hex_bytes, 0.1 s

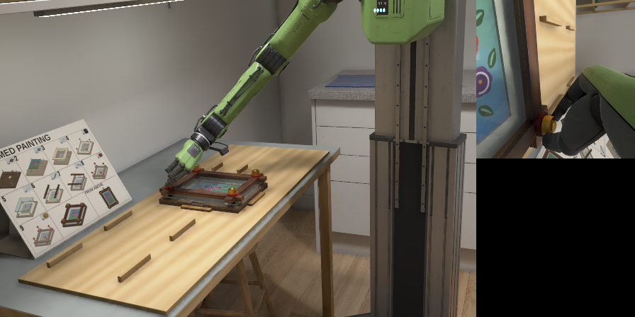R -251 568 1619, -75 66 6, -8 0 -100, 9, tips 15 29 125, 15 64 126, 7 44 74, -10 40 66. Base. Camera 648, -2 30 95, 100 7 0

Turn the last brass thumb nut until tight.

8018068088A88888BBFFF8008387E580E7C47E4800800800800800800800800800
